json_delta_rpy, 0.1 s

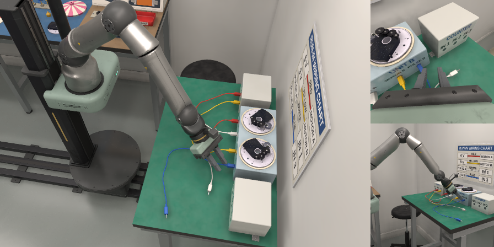R 654 -308 71, 61 -35 -72, -50 -87 0, 27. Camera 616 -885 1042, -9 60 -79, 99 16 0

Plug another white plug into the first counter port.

{"arm": {"position": {"x": -1.6, "y": -2.9, "z": -0.1}, "rotation": {"roll": -0.1, "pitch": 0.0, "yaw": -4.3}}}
